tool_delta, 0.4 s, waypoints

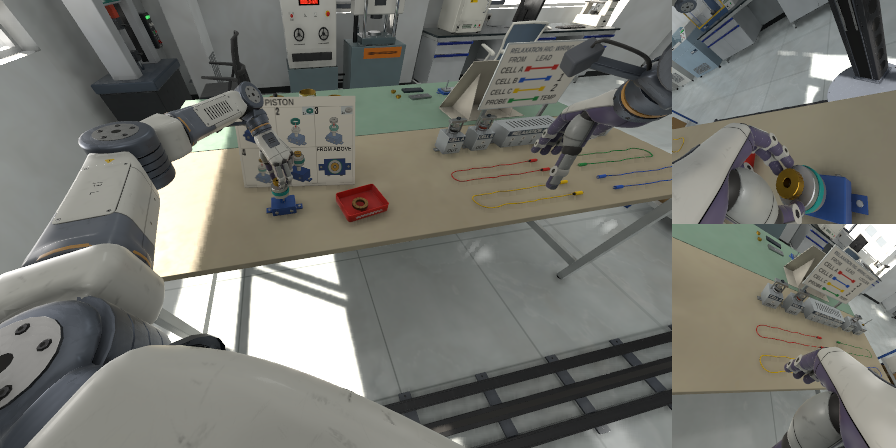R 384 235 353, 0 100 0, 37 0 93, 96, tips 15 -12 123, 21 106 124, 4 106 125, -13 107 122, -28 104 102. L -178 429 555, -1 100 1, -72 -1 69, 36, tips 15 -21 124, 24 -73 125, 6 -73 126, -10 -41 65, -22 -40 58. Head 22 49. Camera 1372, 0 75 66, 100 0 0

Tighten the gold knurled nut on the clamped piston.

R501499499500500500500 L502500499501500393499t500500500i500500500m500499500r500500500l500500501
